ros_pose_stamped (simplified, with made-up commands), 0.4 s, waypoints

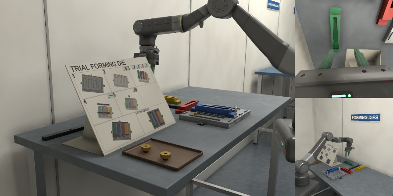R 734 -186 151, 3 17 -98, -98 22 1, 54. Base. Camera 390 1155 358, 24 -95 -21, -97 -24 0
pose: {position: {x: 0.7337, y: -0.1857, z: 0.1506}, orientation: {x: -0.621, y: 0.779, z: 0.058, w: 0.065}}
gripper: {position: 0.0536}
base: {forward: 0.0000, left: 0.0000, turn_left: 0.000}

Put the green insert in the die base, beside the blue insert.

pose: {position: {x: 0.7673, y: -0.1917, z: 0.0951}, orientation: {x: -0.564, y: 0.820, z: 0.056, w: 0.081}}
